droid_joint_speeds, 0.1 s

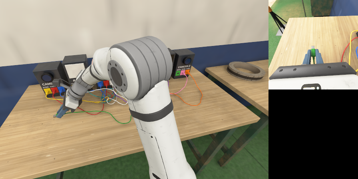R joints -29 20 105 56 52 -105, 474 393 74, -10 70 -71, 99 15 0, 15. Torso joints 335. Base. Head -12 38. Camera 9 133 530, 77 -16 -61, -20 -98 0

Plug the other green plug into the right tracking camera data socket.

[0.28, -0.19, 0.21, -0.06, 0.17, -0.18, 1.00, 0.000, 0.000, 0.000, 0.00, 0.00, 0.00]
